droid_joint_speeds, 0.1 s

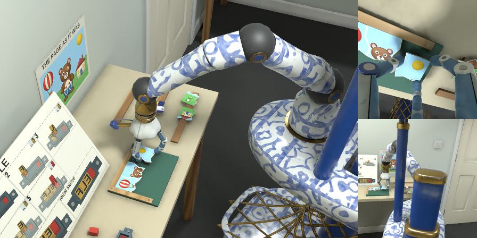R joints -62 46 -21 88 21 49 110, 413 389 35, 0 1 -100, 23 -97 -1, 55, tips 0 -36 147, 30 18 146, -31 17 146. Torso joints 502. Camera -217 1093 1164, 41 -56 -72, -78 -63 5

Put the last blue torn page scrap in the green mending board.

[0.02, 0.06, 0.02, -0.01, 0.02, -0.05, -0.02, 0.72, 0.000, 0.000, 0.000, 0.000, 0.000, 0.000, 0.000, 0.000, 0.000, 0.000]
